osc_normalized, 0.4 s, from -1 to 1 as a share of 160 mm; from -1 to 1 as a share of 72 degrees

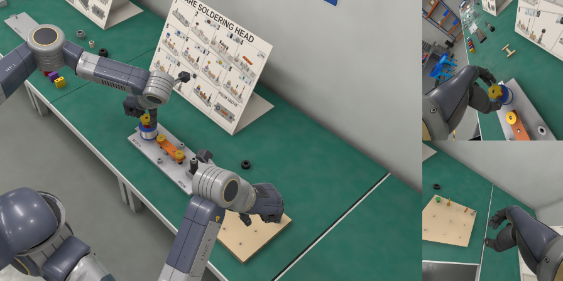R 482 -394 191, 0 1 -100, 97 -25 0, 29, tips 15 24 125, 24 69 125, 6 69 125, -10 40 66, -21 39 59. L 546 105 86, 0 0 -100, -5 -100 0, 46, tips 15 -16 125, 24 -77 125, 6 -77 125, -10 -41 66, -21 -40 59. Base. Camera 10 -756 1097, 45 49 -74, 73 -68 0

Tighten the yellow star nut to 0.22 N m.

[-0.001, 0.001, 0.001, 0.000, 0.000, 0.000, 0.38, 0.000, 0.000, 0.000, 0.000, 0.000, 0.000, 0.000, 0.000, 0.000, 0.000, 0.000, 0.000, 0.000, 0.000, 0.000, 0.000, -0.004, 0.006, -0.003, 0.003, 0.158, 0.04, 0.000, 0.000, 0.000, 0.000, 0.000, 0.000, 0.000, 0.000, 0.000, 0.000, 0.000, 0.000, 0.000, 0.000, 0.000, 0.000, 0.000, 0.000]
